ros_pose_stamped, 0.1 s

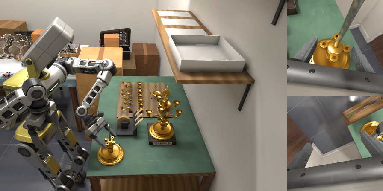R 280 -319 348, 0 0 -100, 0 100 0, 110. L 437 -93 113, 76 -19 -62, -25 -97 0, 77. Base. Camera 735 -818 966, -14 80 -58, 98 21 5
right_pose: {position: {x: 0.2797, y: -0.3194, z: 0.3478}, orientation: {x: 0.000, y: -1.000, z: 0.000, w: 0.000}}
right_gripper: {position: 0.1100}
left_pose: {position: {x: 0.4372, y: -0.0935, z: 0.1128}, orientation: {x: 0.892, y: -0.112, z: 0.435, w: 0.053}}
left_gripper: {position: 0.0774}
base: {forward: 0.0000, left: 0.0000, turn_left: 0.000}

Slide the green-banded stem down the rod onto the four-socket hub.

right_pose: {position: {x: 0.2797, y: -0.3193, z: 0.3479}, orientation: {x: 0.000, y: -1.000, z: 0.000, w: 0.000}}
left_pose: {position: {x: 0.4323, y: -0.0921, z: 0.1168}, orientation: {x: 0.892, y: -0.112, z: 0.435, w: 0.053}}
